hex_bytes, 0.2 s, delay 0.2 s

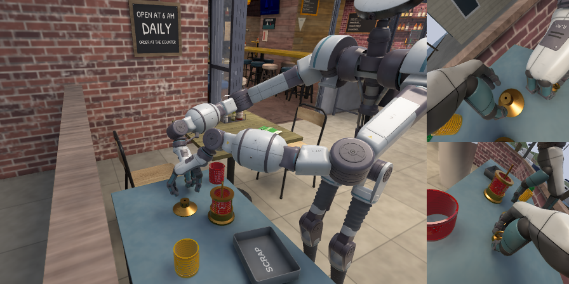R -106 651 1001, 0 100 -2, 34 -2 -94, 18, tips 22 38 153, 34 75 154, 9 76 154. L -100 593 855, 0 100 0, 98 0 21, 65, tips 22 -15 154, 33 -100 155, 9 -100 155. Camera 694, 1 41 91, 100 -2 0

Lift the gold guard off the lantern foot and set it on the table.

800800800800800800F9C8008008008008008008008008006F79E175D7F17FF7D52DC7FF8578018037B18018007A7800
